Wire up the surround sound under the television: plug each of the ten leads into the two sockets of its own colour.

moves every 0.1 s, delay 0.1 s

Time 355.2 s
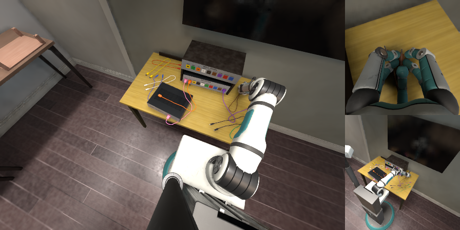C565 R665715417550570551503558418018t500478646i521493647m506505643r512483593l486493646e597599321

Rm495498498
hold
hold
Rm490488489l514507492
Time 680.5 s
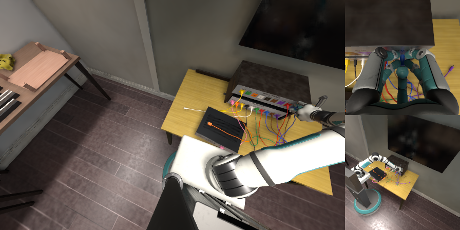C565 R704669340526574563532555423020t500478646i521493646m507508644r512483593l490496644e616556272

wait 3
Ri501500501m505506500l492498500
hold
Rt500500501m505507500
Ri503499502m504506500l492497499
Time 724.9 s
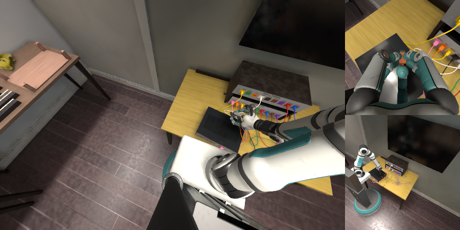C565 R602666329471569567575560471020t500483647i515495647m511511645r512483593l487493645e582531264

R529488508501514496500
R528489508501513496500
R528490509502513497500
R528491511501514498500
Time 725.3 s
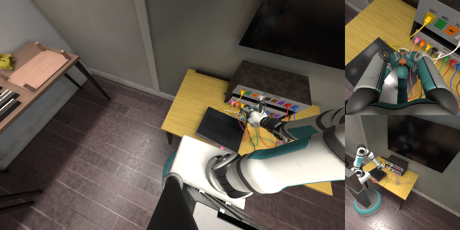C565 R615662333489568572571556457020t500483647i515495647m511511645r512483593l487493645e579530262

R527493514501514499500
R526495517501515499500
R524499520500517500500
R522501522500519501500
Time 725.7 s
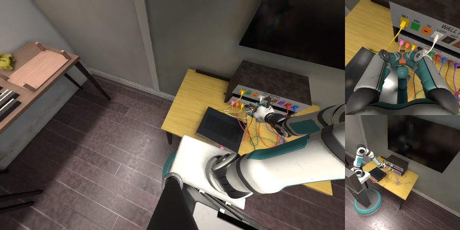C565 R627659340506568573560556443020t500483647i515495647m511511645r512483593l487493645e579530264

R520504523500519502500
R520506523499517503500
R518510522500514503500
R515513521500511502500
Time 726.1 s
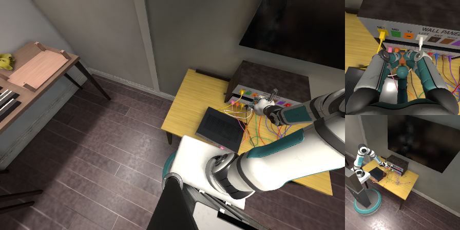C565 R637662350522569569541558429020t500483647i515495647m511511645r512483593l487493645e582533272

R510514517500507501500
R506512513
R504507506
hold
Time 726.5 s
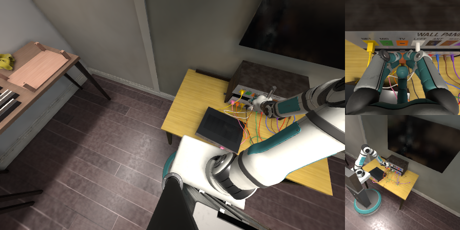C565 R641668357527569567534558426020t500483647i515495647m511511645r512483593l487493645e586538278

hold
hold
hold
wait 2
R501499505497498502500
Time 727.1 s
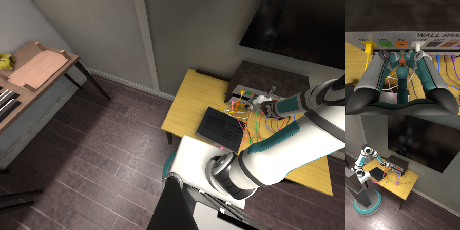C565 R641668357527569567534558426020t500483647i515495647m511511645r512483593l487493645e586538278

R503499509495497503500
R503499506496498501500
R501499501
R500499499
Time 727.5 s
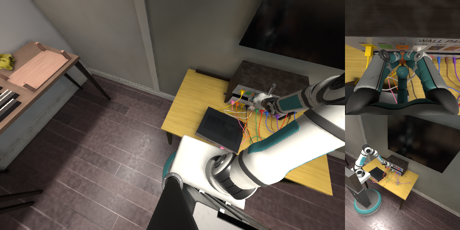C565 R642668360523573564535555424020t500483647i515495647m511511645r512483593l487493645e587538279

hold
hold
R500500500501500500500
R500501501503500500500
R501501501
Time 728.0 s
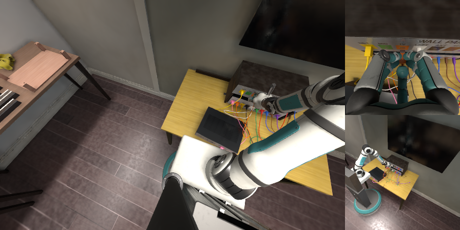C565 R642668360523573565535556425020t500483647i515495647m511511645r512483593l487493645e587539279

R501500502
R502499504
R501499504
R501499502
